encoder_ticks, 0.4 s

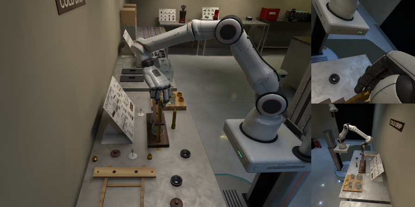R joints 26 34 79 -27 124 163, 527 -178 303, -1 -1 -100, -59 81 0, 13, tips 20 50 176, 34 83 178, 9 85 177, -14 60 80, -31 59 72. Torso joints 553. Base. Camera 618 702 840, -7 -85 -53, -100 6 3
2340,2440,2947,1743,3457,3906,13,20,50,176,34,83,178,9,85,177,-14,60,80,-31,59,72,553,0,0,2048

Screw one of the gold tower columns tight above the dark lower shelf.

2341,2438,2949,1747,3454,3902,24,21,43,176,33,91,178,9,92,177,-14,59,82,-31,58,74,553,0,0,2048
